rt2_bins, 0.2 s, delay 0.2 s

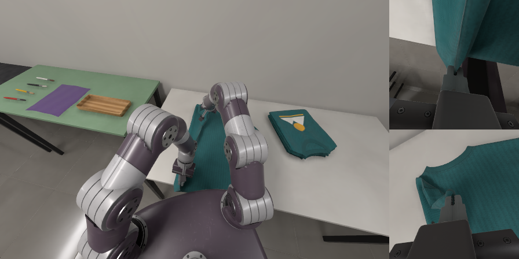R 646 -274 916, 56 -27 -78, -58 -80 -14, 4. L 240 -6 866, -31 24 -92, -47 -88 -7, 3. Base. Camera 16 -19 1561, 60 -14 -79, -23 -97 0

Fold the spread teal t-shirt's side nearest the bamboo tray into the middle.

0 123 118 114 132 128 119 240 126 124 123 129 128 126 250 128 128 128
